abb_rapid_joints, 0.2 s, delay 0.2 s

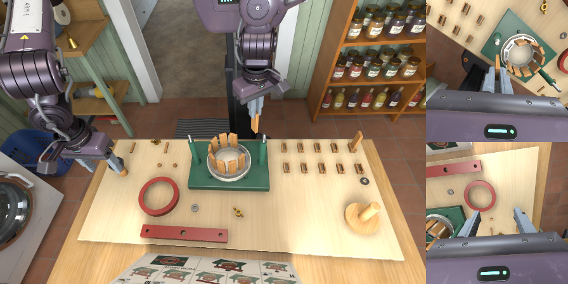R joints 106 50 -118 79 -76 13 -60, 546 -360 244, 0 0 -100, -4 -100 0, 65. L joints 109 19 -110 117 -70 10 38, 366 32 251, 0 1 -100, 51 -86 -1, 8. Torso joints 860. Base. Camera 832 -1 728, -60 -13 -79, -7 99 -11
T_ROB_R: MoveAbsJ [106.1,49.9,-118.3,78.9,-76.2,12.9,-59.7], vmax, fine, tool0;
T_ROB_R: g_MoveTo 65.0;
T_ROB_L: MoveAbsJ [108.8,18.7,-109.7,117.3,-70.5,9.7,37.8], vmax, fine, tool0;
T_ROB_L: g_MoveTo 8.0;
Set_torso [860.3];
Set_base [0.0,0.0,0.0];

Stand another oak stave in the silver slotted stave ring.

T_ROB_R: MoveAbsJ [106.0,49.8,-118.2,79.0,-76.2,12.8,-59.4], vmax, fine, tool0;
T_ROB_L: MoveAbsJ [101.9,10.1,-112.4,108.6,-67.3,4.7,42.4], vmax, fine, tool0;
T_ROB_L: g_MoveTo 0.0;
Set_torso [861.3];
Set_base [0.0,-0.1,0.0];
